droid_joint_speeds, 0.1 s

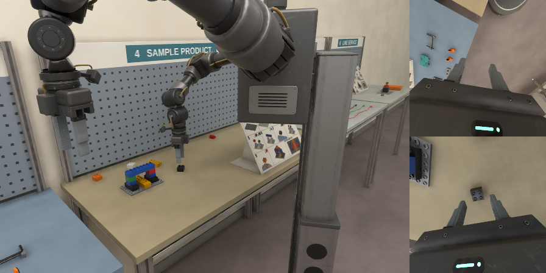R joints 77 35 -116 101 -59 -17 -30, 449 -261 65, 0 0 -100, 7 -100 0, 54. L joints 137 55 -136 117 -74 19 -146, 440 419 381, 0 0 -100, -93 36 0, 54. Torso joints 931. Base. Camera 53 870 575, 22 -92 -32, -97 -23 -3

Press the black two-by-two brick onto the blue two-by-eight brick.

[-0.01, -0.03, -0.01, -0.02, -0.05, 0.01, 0.07, 0.51, 0.00, -0.01, 0.01, 0.02, 0.00, 0.00, 0.02, 0.51, 0.000, 0.000, 0.000, 0.00]
